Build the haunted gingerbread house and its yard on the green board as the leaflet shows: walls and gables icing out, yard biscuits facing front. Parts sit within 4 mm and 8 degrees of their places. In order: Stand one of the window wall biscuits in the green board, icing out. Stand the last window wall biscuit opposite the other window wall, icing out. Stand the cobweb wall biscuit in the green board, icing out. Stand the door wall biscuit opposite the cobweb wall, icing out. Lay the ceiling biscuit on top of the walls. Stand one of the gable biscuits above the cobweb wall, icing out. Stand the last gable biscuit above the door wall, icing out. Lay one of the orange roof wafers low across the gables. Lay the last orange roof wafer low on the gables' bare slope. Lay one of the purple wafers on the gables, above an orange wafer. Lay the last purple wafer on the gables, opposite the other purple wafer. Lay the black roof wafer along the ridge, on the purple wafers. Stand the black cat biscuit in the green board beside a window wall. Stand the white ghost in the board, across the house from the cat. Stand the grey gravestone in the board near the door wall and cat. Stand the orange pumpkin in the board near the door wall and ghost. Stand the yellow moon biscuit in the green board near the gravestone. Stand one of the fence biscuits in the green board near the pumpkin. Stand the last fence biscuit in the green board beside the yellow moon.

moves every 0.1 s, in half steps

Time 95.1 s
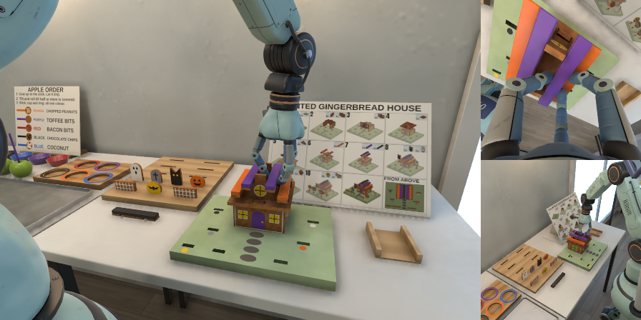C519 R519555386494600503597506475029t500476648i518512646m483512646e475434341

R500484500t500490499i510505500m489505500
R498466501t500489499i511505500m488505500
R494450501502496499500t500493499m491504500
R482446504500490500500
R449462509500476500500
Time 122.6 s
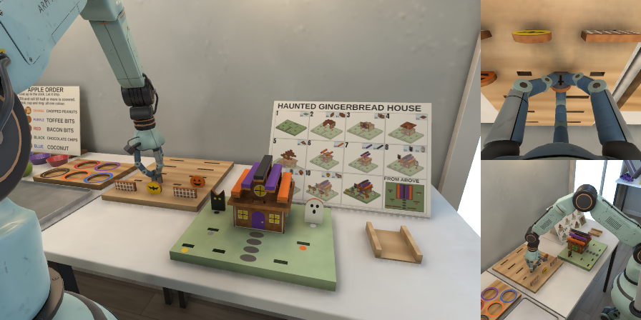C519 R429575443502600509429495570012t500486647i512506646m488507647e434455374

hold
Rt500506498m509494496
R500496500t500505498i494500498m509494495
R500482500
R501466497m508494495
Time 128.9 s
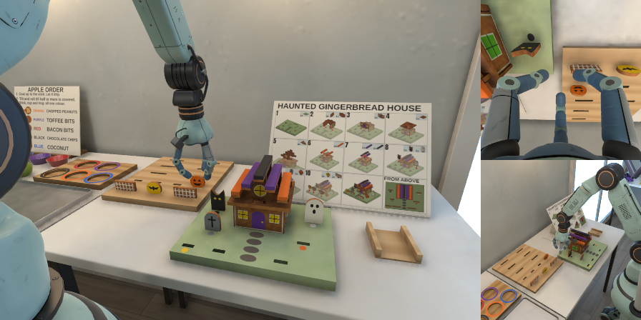C519 R470563414504600509429496570044t500470647i526515646m474515647e453435354

R470520596
R472522586501500502500
R480522563
R487522541
R495514518
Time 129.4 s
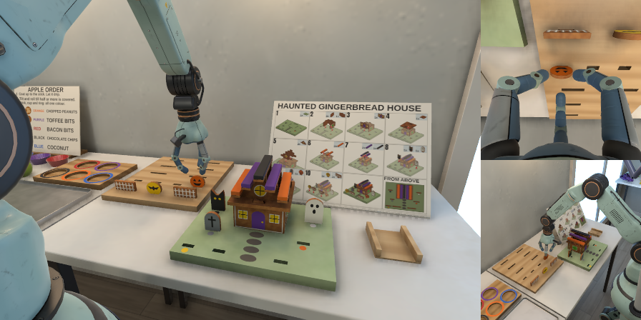C519 R464569434503600508429496570044t500470647i526515646m474515647e451447367

hold
hold
hold
hold
hold
R501516497t500512500i490494500m511494500
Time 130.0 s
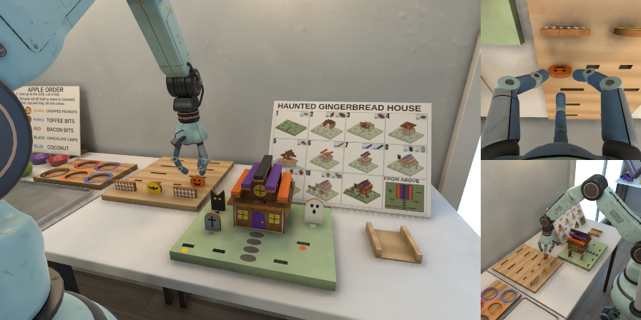C519 R464569435502600509429495570044t500470647i526515646m474515647e451448367

R502532495
R503538497t500512500i490494500m511494500
R502534499t500501500i497498500m503499499
R500522500t500505498i494497498m507496497
R500508500t500505500i496498500m504498500
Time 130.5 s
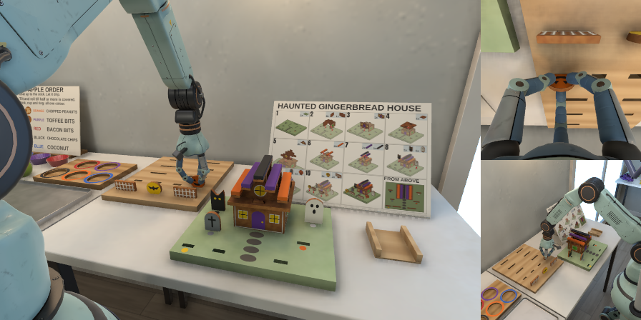C519 R464577434502600509429495570020t500482646i516509646m485509646e452452370

Rt500504500i496498500
Rt500501501i499500501m499501501
Rt500501499i497498498m504497497
Rt500504497i493496495m508495494
R500498500t500502498i496498497m505497497
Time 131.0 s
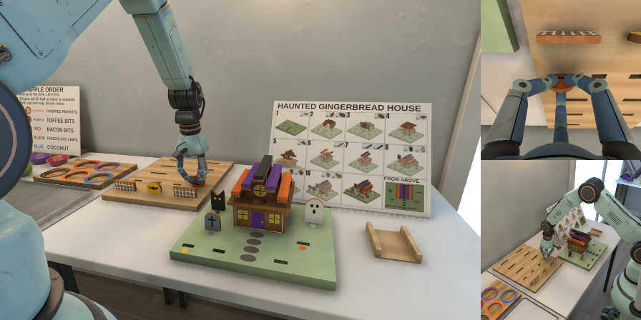C519 R464577434502600509429495570011t500486646i512506645m488507646e452452370

R500482500t500504499i496499499m505497498
R500464500
R502442499
R503422497m506496497
R510402489i496500498
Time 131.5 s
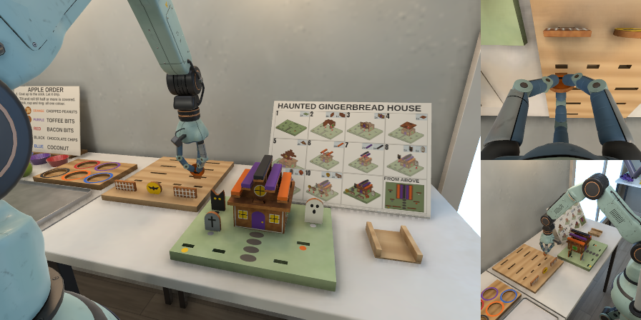C519 R464565434503600509429495570010t500488646i511505645m488507646e451445365

R518394481500502500500t500503498
R532398469i495500498m507495496
R545408454t500504498m508494496
R562430438i495500498
R572456425
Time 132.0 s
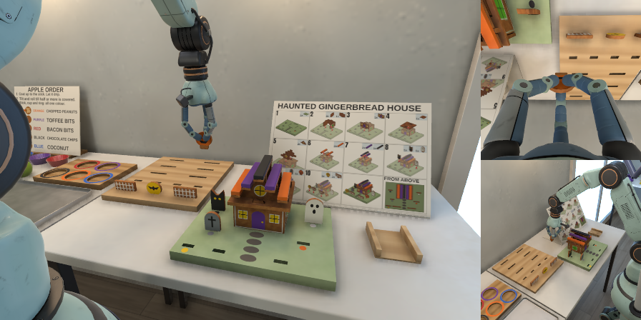C519 R475540423503599510429495571009t500488645i511505645m488507646e452430347

R576476419
R579484415
R581488415498502501500
R582490414
R581492415
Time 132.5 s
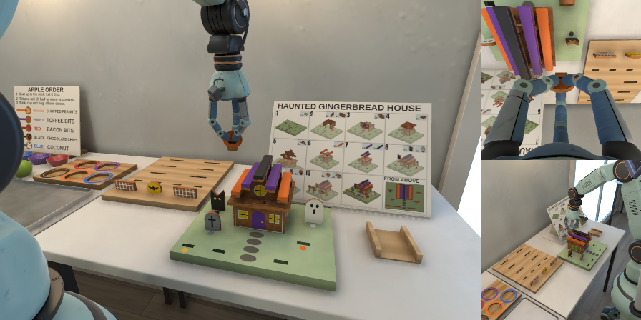C519 R496535400502600510430494571009t500488645i511505645m488507646e456424334

R581490415
R581490416499502498500
R581490415
R579500415
R578514418
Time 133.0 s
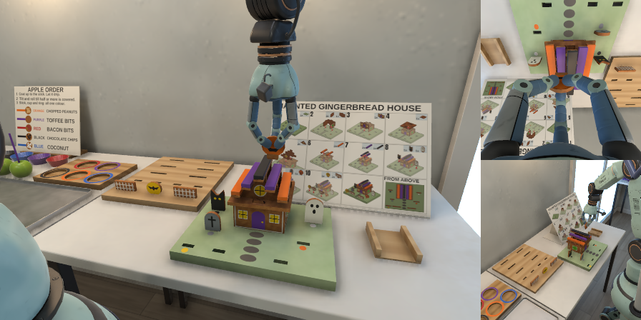C519 R518533376503599510431494572009t500488645i511505645m488507646e461422326

R569542428i495501498m509494495
R557572440497502499500
R533598466
R513612485
R503608497
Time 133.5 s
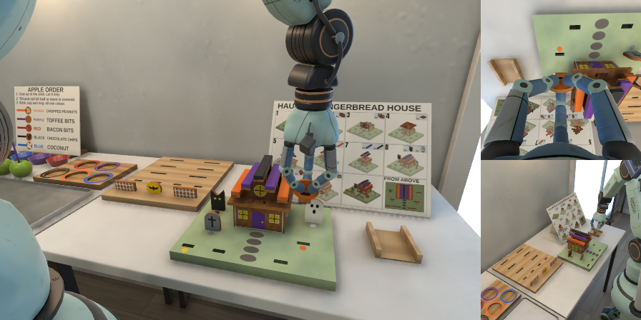C519 R530554363502600509431495572009t500488645i510505645m488507646e476429330

R499600498
R497578499
R498554501
R498526501
Ri495502499
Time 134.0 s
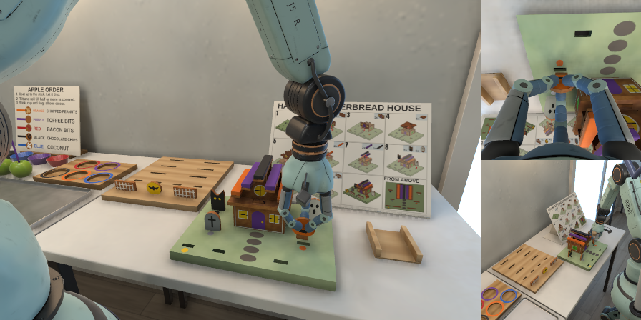C519 R530572363503600509431496572009t500488645i510505645m488507646e485438336

hold
hold
R501502497501500497500i495497497m508495496
R502504495502500495500
R502506495
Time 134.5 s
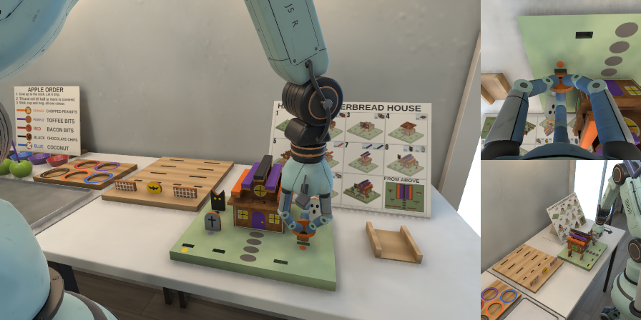C519 R531572363505599509431497572009t500488645i510505645m488507646e485437336

R500506496501500497500
R501506497
R499508498i495501498
R500510500
R500512500
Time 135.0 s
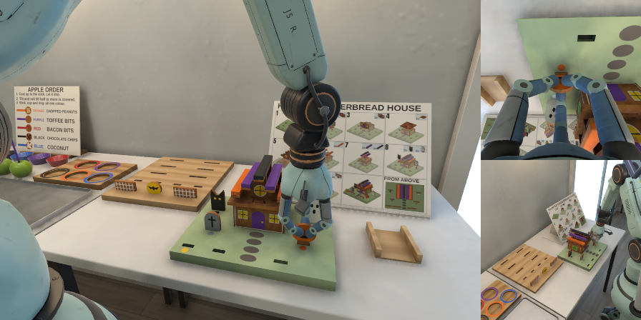C519 R531574362506599510431497572008t500488645i510504644m488507646e486438336

R500512500
R500512500
R500508500
hold
hold
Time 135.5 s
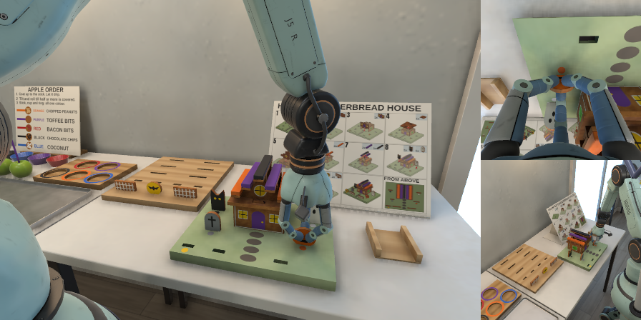C519 R531577362506599510431497572008t500488645i510504644m488507646e488440337

Rt500503498i496501499m506496497
R500502500t500501500i499500500m502498499
Rt500499500i501501500m499501500
R500498500t500496500i503502500m497502500
R500482500t500494500i505503500m496502500
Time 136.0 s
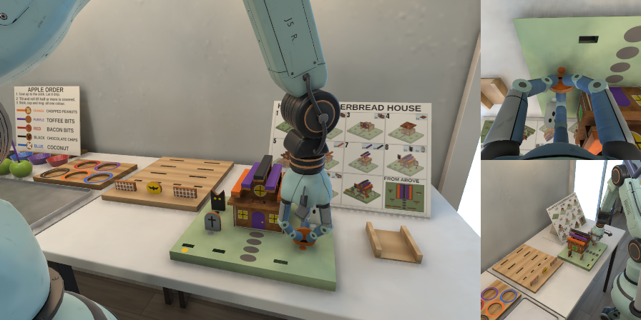C519 R531576362506599510431497572013t500486645i512505644m486508646e487440337

R500466500t500483500i515509501m487508499
R498448501t500486501i513508502m488507500
R498434501t500490501i510507502m491505500
R495412504500502500500
R491398508500504500500
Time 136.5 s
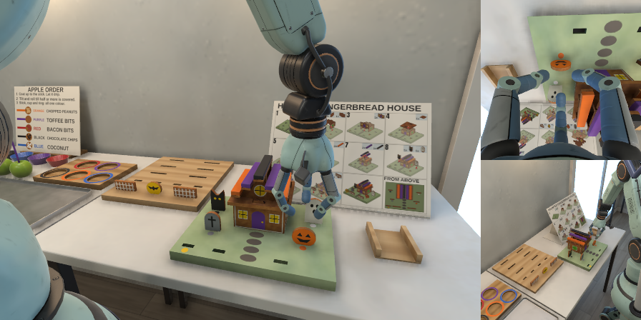C519 R530558363507599510432497573043t500471647i525514647m474515646e478431331

R479390516497506499500t500499500i501501500
R465398524496512500500
R441424541496518502500
R423454553496524502500
R411490561496526502500
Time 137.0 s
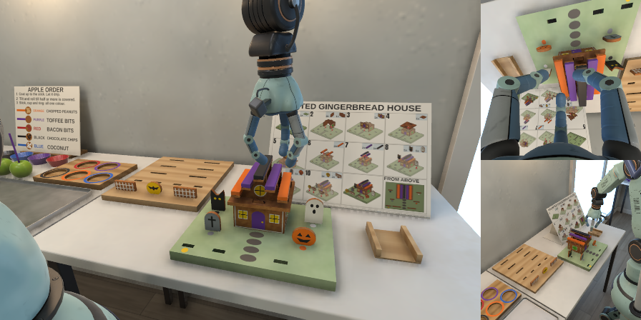C519 R515538373508599506444500583044t500470646i526515647m474515646e460421325

R407518562495528502500
R407532562495528502500
R407534562496528502500
R407534562496528502500
R407534562497530503500
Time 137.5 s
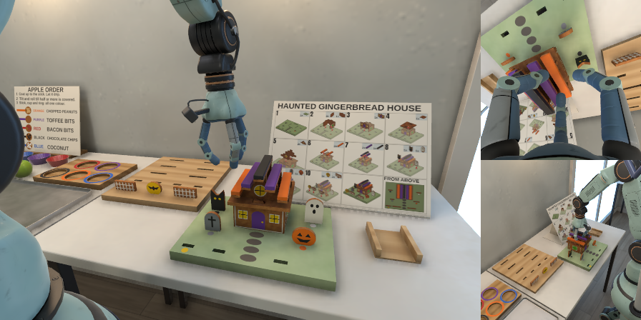C519 R490546389508600499467503594044t500470646i526515647m474515646e455424334

R407534562497530503500
R407534562497528503500
R407534562497528503500
R405534563497530503500
R407534562497530503500
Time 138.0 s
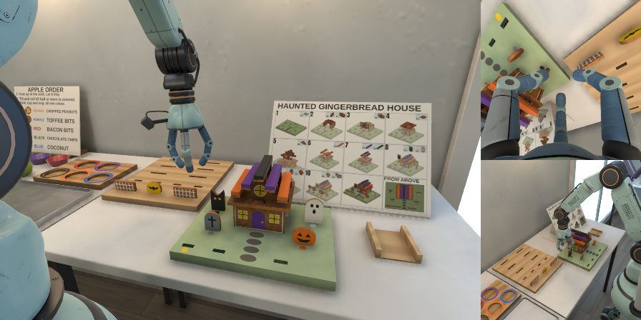C519 R464555406505600494494507600044t500470646i526515647m474515646e450431349

R410536563498528505500
R410536563498528505500
R411534561500528504500
R416536557500526504500
R426536550500524504500
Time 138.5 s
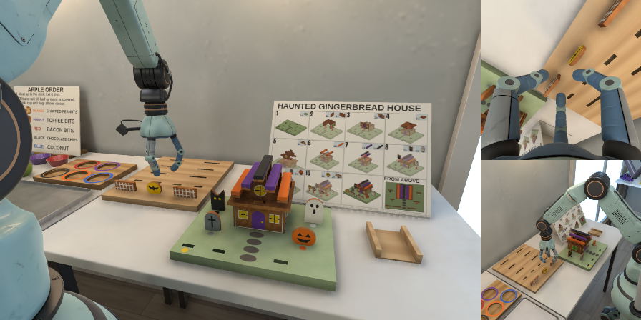C519 R440565423499600491519509598044t500470646i526515647m474515646e442442363

R446534537499518503500
R468526521499510503500
R485516511
R495506504
hold
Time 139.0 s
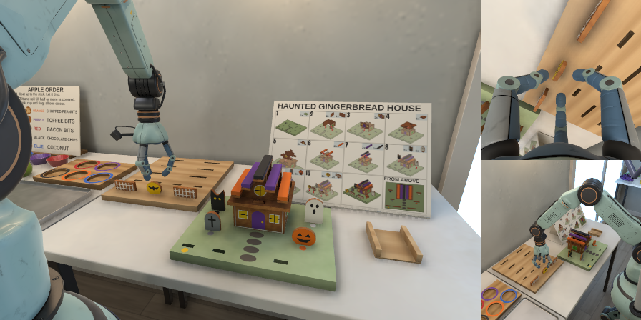C519 R434569427498599490525510596044t500470646i526515647m474515646e438449369

hold
hold
hold
R502500499
hold
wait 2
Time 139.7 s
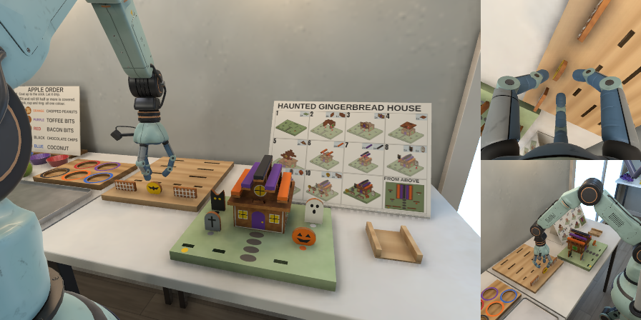C519 R434569427497600490525510596044t500470646i526515647m474515646e438449369

R499516498502502499500t500512500i490494500m510494500
R498532496
R498538496t500512500i489494500m510494500
R499536498t500503500i495497500
R500522500t500504499i495497498m505497498
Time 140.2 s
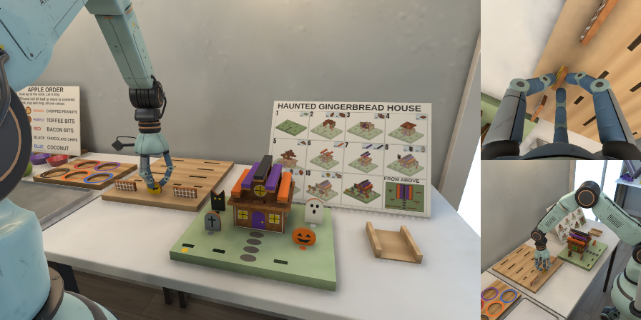C519 R434576427498600491526509596020t500483647i515509647m484509647e438452372

Rt500504500i496498500m504498500
Rt500501500i499500500m501500500
Rt500502499i496498498m503498499
Rt500505497i492495496m507496496
Rt500507497i492495496m508495496
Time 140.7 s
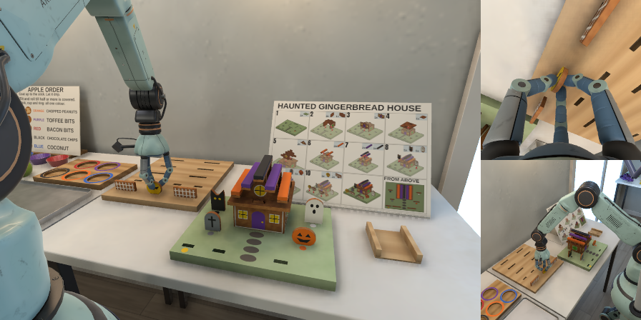C519 R434578426498600491526509596009t500486646i509506645m490507645e438453372

R500496500m506496497
R500482500i497496498m503497499
R503466497m501497499
R514456477
R528454455i498496499m501496499
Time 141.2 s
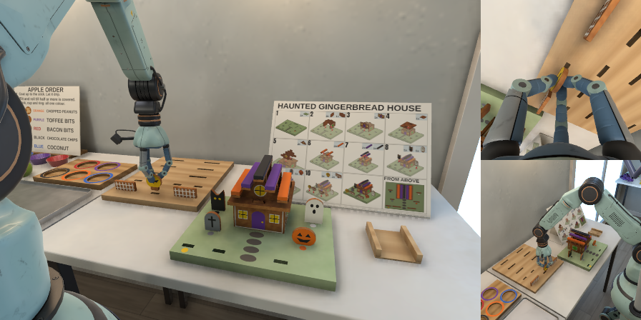C519 R436570423498600492526509596007t500486646i508506644m492506644e439448369

R545466428
R559482404i496496498m503497498
R563494398500502500500
R564500396
R564504396499500498500
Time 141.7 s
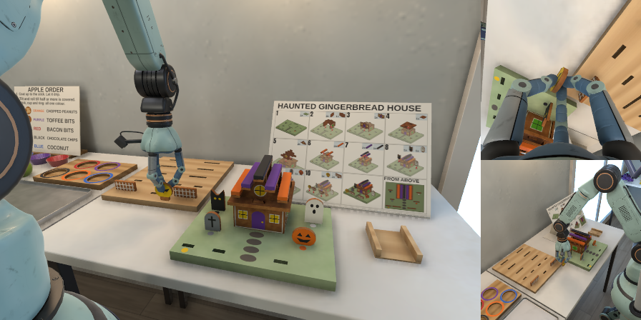C519 R452567398497600492527508596007t500486646i507506645m492506644e446434354

R562504397499500498500
R561504395499502498500
R560504397
R559506404
R551510417499500498500
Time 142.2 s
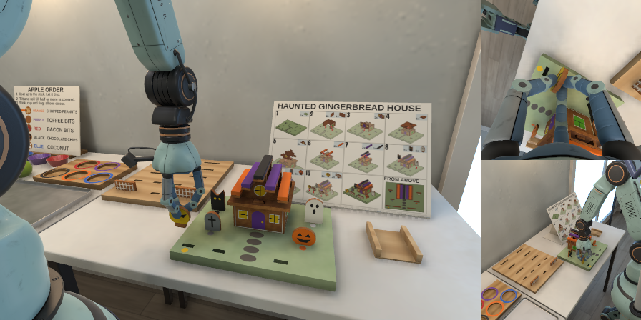C519 R466568373498600493527507596007t500486646i507506645m492506644e453428342

R536520443
R519524470
R507516490
R502506499
hold
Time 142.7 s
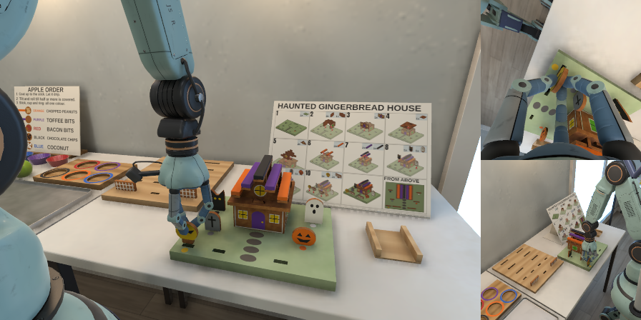C519 R472572364499600493527507596007t500486646i507506645m492506644e457429343

hold
R499504503
R499510503501500502500
R499510503
R500510500
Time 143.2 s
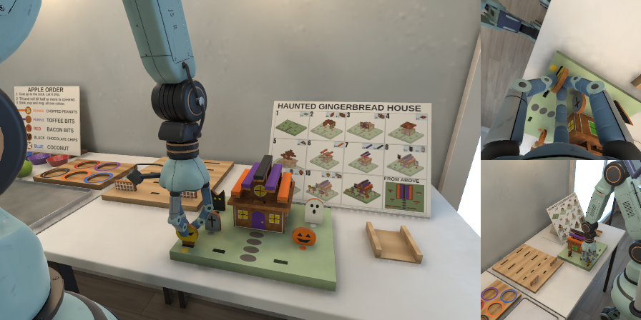C519 R471574365498600493527507596007t500486646i507506645m492506644e458430344

R500510500
R500512500
R500512500
R500512500
R500508500
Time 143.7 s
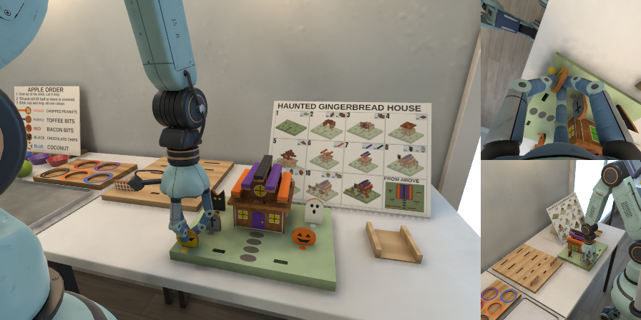C519 R471577365498600493527508596007t500486646i507506645m492506644e459432347

hold
hold
Rt500503499i499498499m501498499
R500502500t500501500i499500500m501500500
Rt500498500i502501500m498501500
R500498500t500496500i504502500m496502500
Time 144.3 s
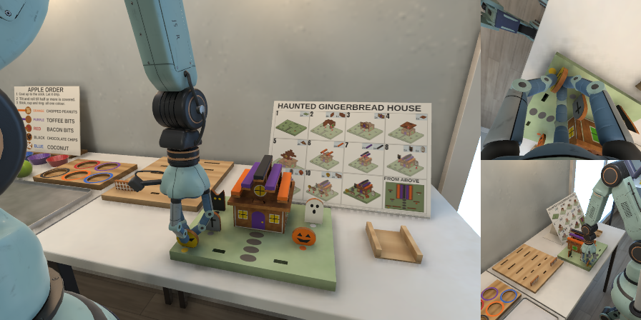C519 R471577365498600493527507596008t500485646i507507645m492507644e460432347

R500484500t500489500i513506501m489506501
R499466503t500485500i517508501m485508502
R496454515t500489500i514507501m487506502
R492454536498500501500i509504501m491504501
R484466568
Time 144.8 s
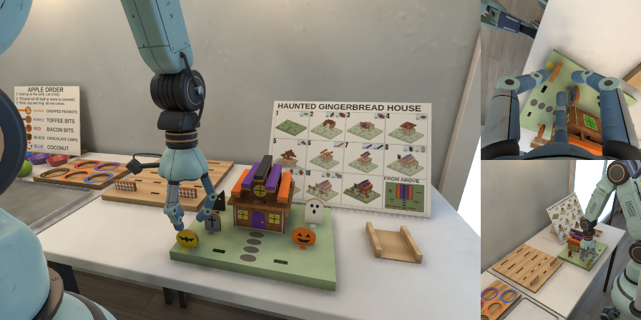C519 R470568368498600493527508596041t500470646i524514646m476514646e455427341

R477482597
R474496614498498501500
R474504616
R473508617
R474510614
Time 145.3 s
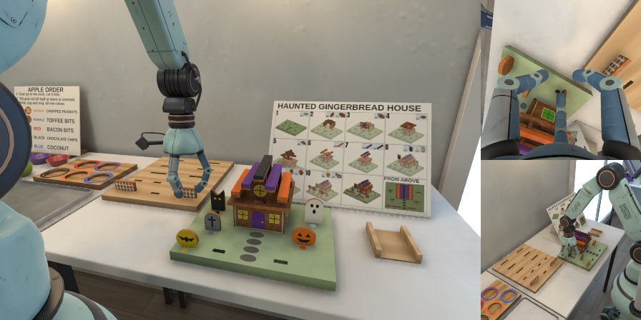C519 R464567397498600491526509596044t500470646i526515646m474515646e452435353

R475514607501498502500
R477516597
R483518571
R490518546
R494512522
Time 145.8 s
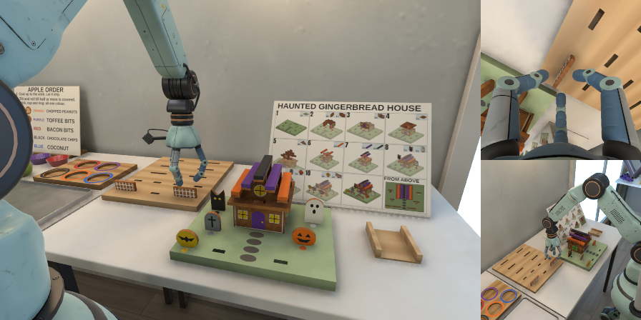C519 R459571420497599490525510596044t500470646i526515646m474515646e450446366

hold
hold
hold
R502516499499500498500t500511500i490494500m509494500
R499530498
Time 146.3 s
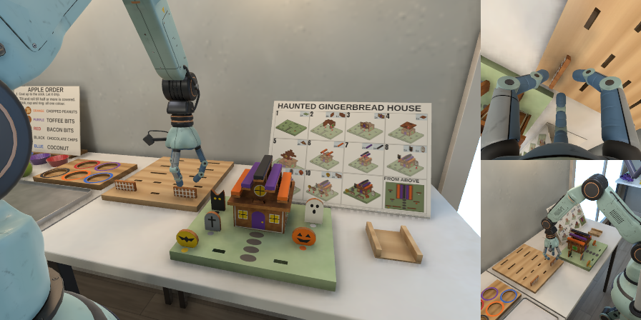C519 R459572421498600491526509596041t500472646i524514646m476514646e450448367

R499538498t500512500i490494500m509494500
R500532500t500508500i493496500m507496500
R502522499t500503499i496497498m504498498
Rt500504500i496498500m503498500
R500500500t500501500i499500500m500501500
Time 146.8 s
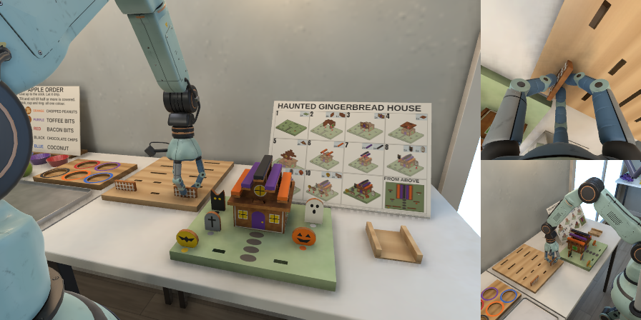C519 R458579420498600490526510596016t500484646i513508646m486508645e451452370

Rt500503499i496498499m503498499
Rt500506497i493496496m507496496
hold
R500498500i495496497m505497498
R500482500i496496498m504497499
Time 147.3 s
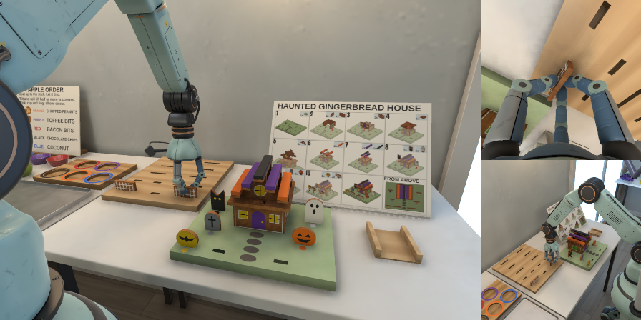C519 R458579420498600491525510596009t500486646i509507644m490507644e451451370

R500464500
R503442497m503497498
R508426492
R519412479500500500500
R533406461
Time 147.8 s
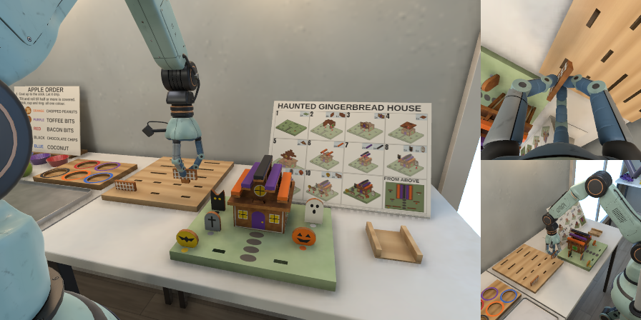C519 R460562418498600491525509596007t500486646i508506645m492507644e450441361

R549418443502500499500
R562436432
R570454421500502500500
R574468415500502500500
R576476414
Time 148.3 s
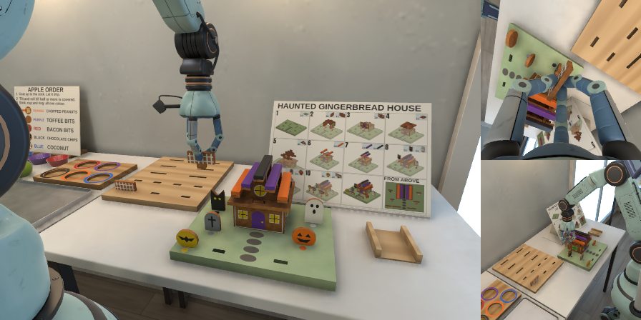C519 R477546399498600493526507596007t500486646i508506645m492507644e454427342

R576476414502502499500
R575476413
R575476413t500506498i497496498m501496499
R574476415499500498500
R578478414501502497500
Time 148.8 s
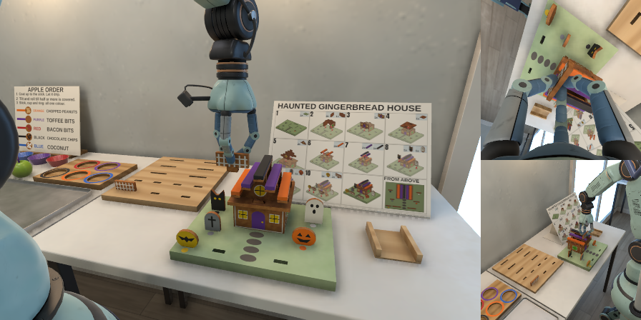C519 R497539376498600495527505596007t500486646i508506644m491506644e456421328

R579484411m503497498
R575498413
R567530423499500498500
R554566439
R536596462500500500500
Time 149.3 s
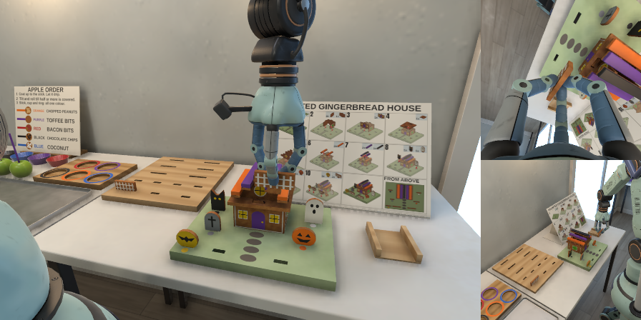C519 R515544354499600496528504596007t500486646i508506644m491506644e463422324

R515610485
R503608497
R499600498
R500576500
R500552500
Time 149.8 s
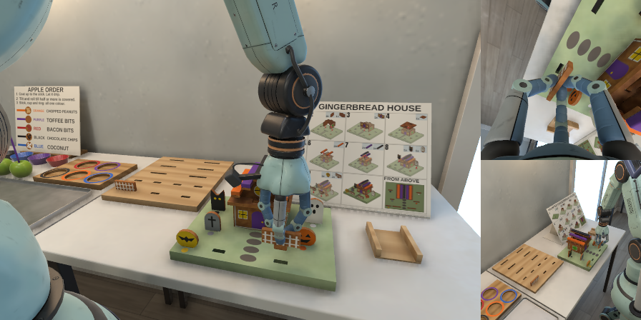C519 R518569352499600496528504596007t500486646i508506644m492506644e480433334

R500524500
R497508499
hold
R500500500
hold
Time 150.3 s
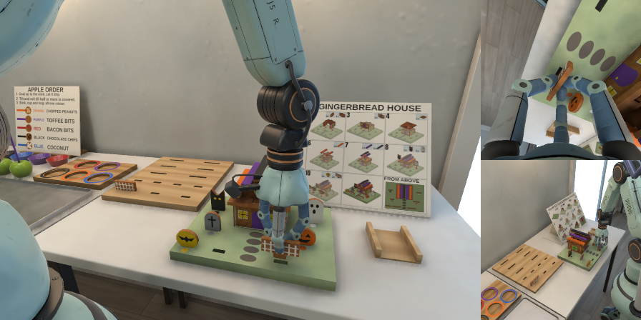C519 R517574352499600496528504596007t500486646i508506644m492506644e481435336

R502502499496500500500
R502504499492500501500
R502504499490498502500
R502504499492498501500
R500506500
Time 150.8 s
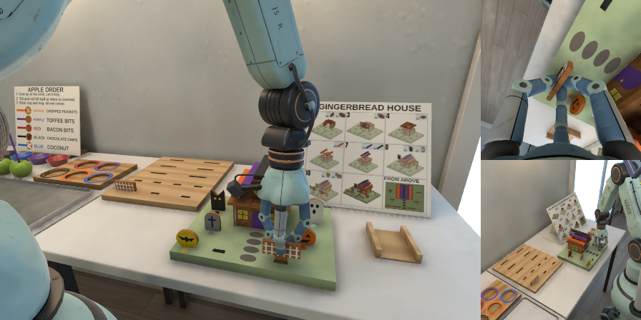C519 R518575351498599490527510596007t500486646i508506644m492506644e482437337

R500508500498500501500
R499510498
R500512500
R500512500
R500512500
